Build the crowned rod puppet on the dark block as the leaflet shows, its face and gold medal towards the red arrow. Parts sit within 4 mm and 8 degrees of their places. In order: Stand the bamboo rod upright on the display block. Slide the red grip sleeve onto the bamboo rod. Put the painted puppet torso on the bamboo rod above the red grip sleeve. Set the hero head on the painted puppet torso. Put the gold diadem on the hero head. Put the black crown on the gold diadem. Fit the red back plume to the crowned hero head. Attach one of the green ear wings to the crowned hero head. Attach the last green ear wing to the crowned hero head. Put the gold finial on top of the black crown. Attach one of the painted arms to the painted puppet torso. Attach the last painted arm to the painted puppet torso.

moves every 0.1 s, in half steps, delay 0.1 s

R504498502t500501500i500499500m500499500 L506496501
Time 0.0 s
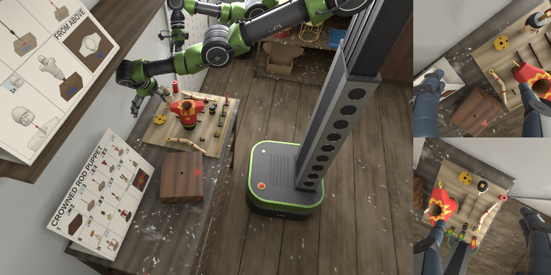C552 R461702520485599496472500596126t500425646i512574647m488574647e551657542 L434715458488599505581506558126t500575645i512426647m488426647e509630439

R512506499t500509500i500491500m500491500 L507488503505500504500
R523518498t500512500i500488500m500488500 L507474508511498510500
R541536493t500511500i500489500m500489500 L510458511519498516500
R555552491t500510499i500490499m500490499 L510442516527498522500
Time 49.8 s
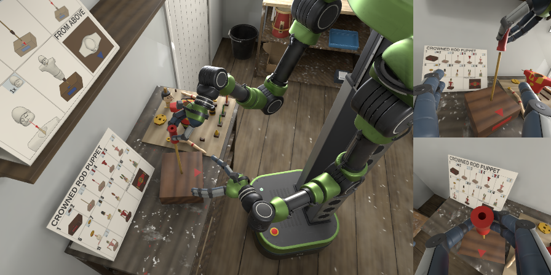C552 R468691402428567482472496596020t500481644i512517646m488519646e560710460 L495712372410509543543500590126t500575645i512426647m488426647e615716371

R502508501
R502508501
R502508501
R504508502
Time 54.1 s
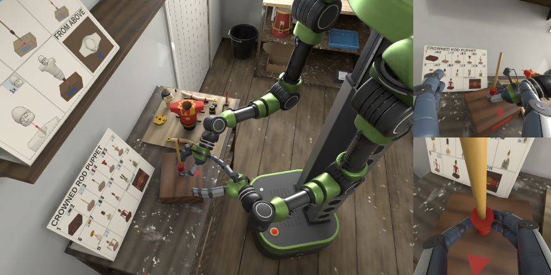C552 R468751402428567481472497596031t500476645i512523646m488524646e580715471 L495712372410509543543500590126t500575645i512426647m488426647e615716371

Rm500502500
Rm500501501
R515486505
R532470511500502500500
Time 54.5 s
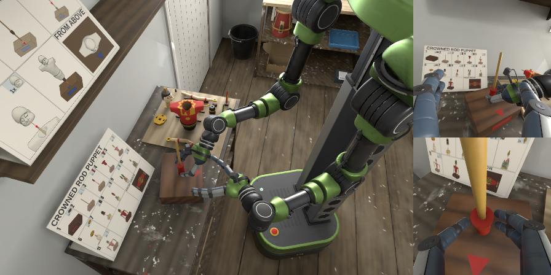C552 R468750402428567481472497596043t500470645i512529646m488529646e580715471 L495712372410509543543500590126t500575645i512426647m488426647e615716371

R537452529500504500500
R529440551500506500500 L503498504t500497500i500503500m500503500
R509430575499510497500 L500504520498504499500t500489500i500511500m500511500
R491428593499514497500 L495514544495508496500t500488500i500512500m500512500
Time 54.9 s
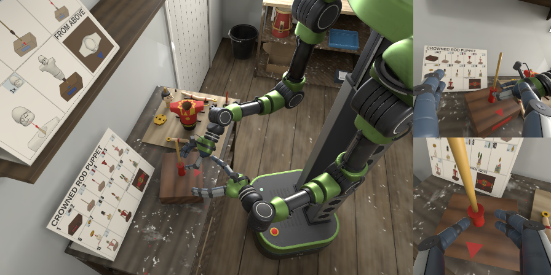C552 R474742408427567483475497597043t500470645i512530646m488530647e585716474 L496712372410509543543500590126t500573646i512428647m488428647e615716371

R479426605499516497500 L489526574494512493500t500496500i500501500m500501500
R477428609501516498500t500500501 L487534598492516489500t500491501i500506501m500506501
R477426609501516498500 L487538611490520489500t500499500i500500499m500500499
R477424609501516498500 L486540617490520489500t500490501i500509501m500509501
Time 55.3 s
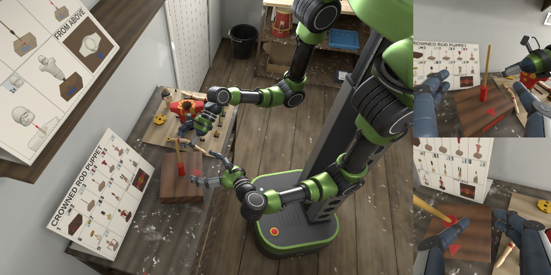C552 R470729427427568489483498599043t500469645i512530646m488530647e587716475 L493717386414515549550501587109t500562646i512436647m488436647e614716370

R475424608499516497500 L485542619490522489500t500501499i500499499m500499499
R475426608499516497500 L483542620490522489500t500497500i500503500m500503500
R475426608499516497500 L483542620490522489500t500503499i500499499m500499499
R475426608501516498500 L483540620490522489500
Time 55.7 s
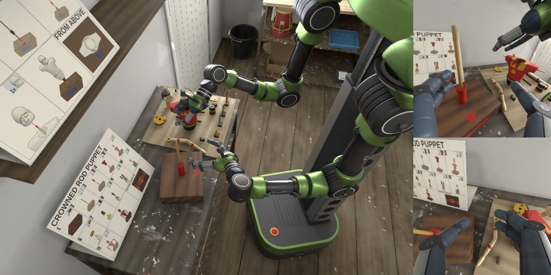C552 R466716446428569495493499600043t500469646i512530646m488530647e582716475 L490725407423524559561502579103t500559646i512440647m488440647e610716367

R475424608501516498500 L485540619488522488500
R477426609501516498500 L485540619488522488500
R478426607499516497500 L483542620488520488500t500501500
R479430601499516497500 L483542620490520489500
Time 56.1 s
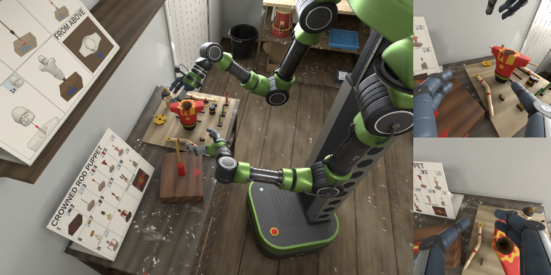C552 R461702466428570502502499600043t500469646i512530646m488530647e572714477 L487733429433534566571503571105t500561646i512439646m488439646e599716368

R481440586501514498500 L483540620490522489500
R486454566501510498500 L484540618490522489500
R493470539 L484540614490520489500
R499484517 L482540607492518489500
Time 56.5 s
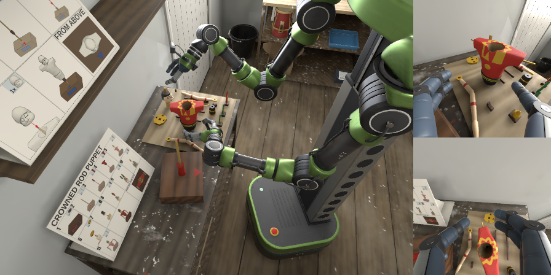C552 R457693481430571507510500600043t500469646i512530646m488530647e561712481 L483741451444542572579501561106t500562646i512439646m488439646e585713373

L480534588494512493500
L481526564495508496500
L489516537
L495506515
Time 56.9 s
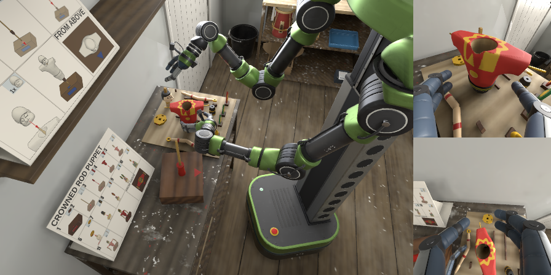C552 R457692482430571507510500599043t500469646i512530646m488530647e559711482 L480747466452547574584500555106t500562646i512439646m488439646e572708382

hold
hold
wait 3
R502498496 L500498496
L501498494
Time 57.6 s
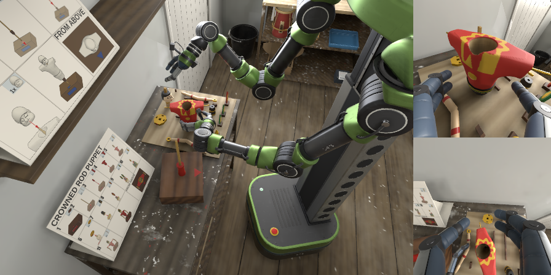C552 R457692482430571507510500599043t500469646i512530646m488530647e560711482 L479748467452547574584500555106t500562646i512439646m488439646e570707383

hold
R502498496 L502498496
hold
hold
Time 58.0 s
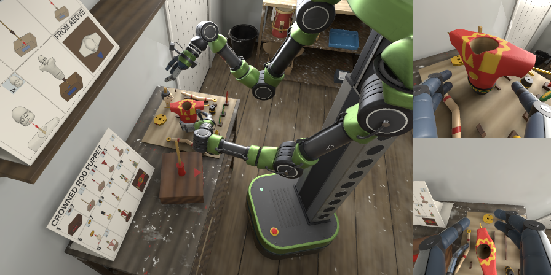C552 R457692482430571507510500599043t500469646i512530646m488530647e559711482 L479748467452547574584500555106t500562646i512439646m488439646e570707383

hold
L492508516
L482518533
L475524543
L473524543
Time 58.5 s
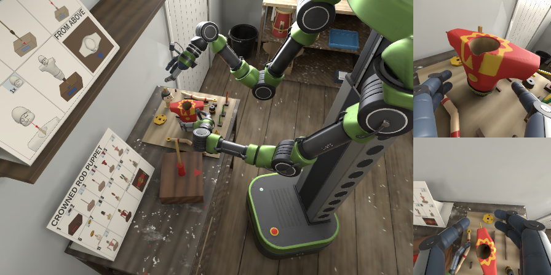C552 R457692481430571507510500599043t500469646i512530646m488530647e559711482 L477749469452547574584500555106t500562646i512439646m488439646e567705385

L477522540
L480518533
L488512521
hold
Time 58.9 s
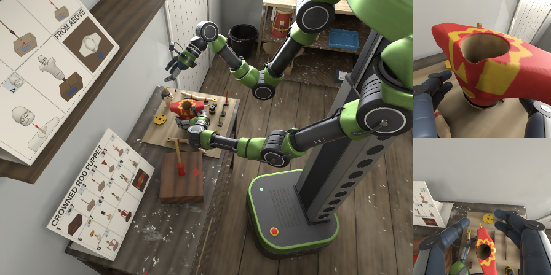C552 R457692482430571507510500599043t500469646i512530646m488530647e559711482 L473753476452547574584500554106t500562646i512439646m488439646e559699390

hold
Lt500496500i500505500m500505500
Lt500495500i500506500m500506500
hold
Lt500495500i500506500m500506500
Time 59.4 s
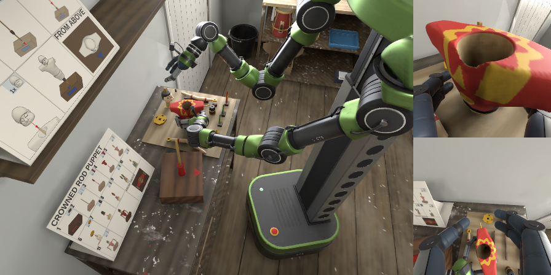C552 R457692481430571507510500599043t500469646i512530646m488530647e559711482 L472754478452547574584500555100t500559646i512443646m488443646e557697392

Lt500495500i500506500m500506500
Lt500495500i500506500m500506500
Lt500495500i500506500m500506500
Lt500495500i500506500m500506500
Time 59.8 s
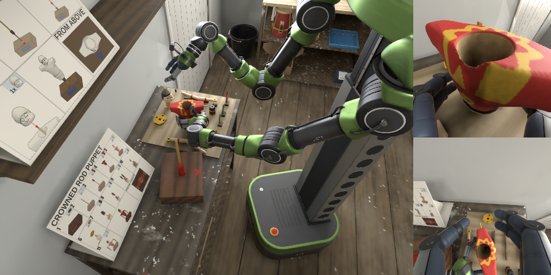C552 R457692482430571507510500599043t500469646i512530646m488530647e559711482 L472754478452547574584500555088t500554646i512449646m488449646e557697392

Lt500495500i500506500m500506500
Lt500501500i500501500m500506500
Lt500499500i500501500m500501500
Lt500489500i500508500m500507500
Lt500478499i500516500m500514500
Lt500472497i500521499m500520499
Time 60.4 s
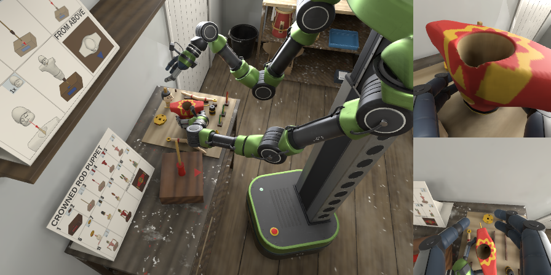C552 R457692481430571507510500599043t500469646i512530646m488530647e559711482 L472754478452547574584500555081t500551645i512452646m488454646e557697392

L503496499m500520498
L501484498502500501500t500473497i500523498m500521498
L501470498
L501460498
